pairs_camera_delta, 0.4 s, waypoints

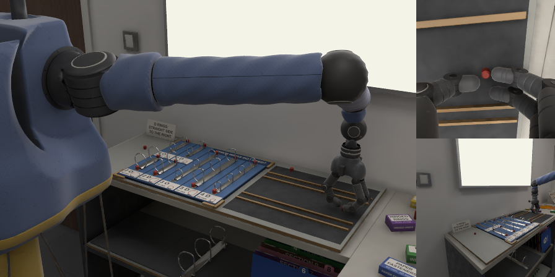R 431 220 1594, -4 95 31, 74 24 -63, 14, tips 0 -20 159, 15 17 160, -15 17 160. Base. Camera 1599, -1 -93 -36

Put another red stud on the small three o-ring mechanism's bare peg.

position x=+0 y=+8 z=+2 rotation rx=+0.1 ry=+0.0 rz=+0.0 grip=-13 thumb thumb_x=+0 thumb_y=+6 thumb_z=+0 index index_x=+0 index_y=-8 index_z=+0 middle middle_x=+0 middle_y=-8 middle_z=+0 | base forward=+0 left=+0 turn_left=+0.0
